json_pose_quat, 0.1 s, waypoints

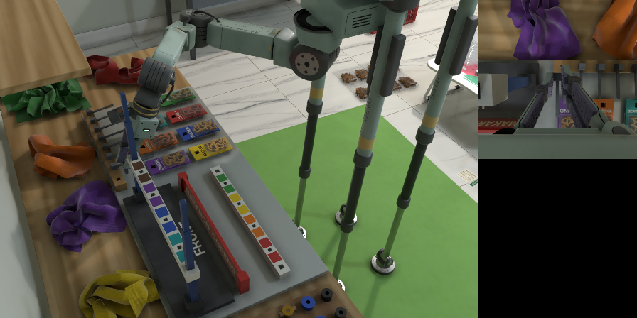R 778 30 868, 42 2 -91, 3 -100 -1, 13. Base. Camera 915 1002 1742, -31 -67 -68, -91 42 0
{"arm": {"position": [0.778, 0.030, 0.868], "rotation": [0.006, -0.977, -0.016, -0.214], "gripper": 0.013}, "base": [0.000, 0.000, 0.000]}

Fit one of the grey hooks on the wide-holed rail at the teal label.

{"arm": {"position": [0.754, 0.040, 0.886], "rotation": [0.004, -0.977, -0.016, -0.214], "gripper": 0.000}, "base": [0.000, -0.001, 0.000]}
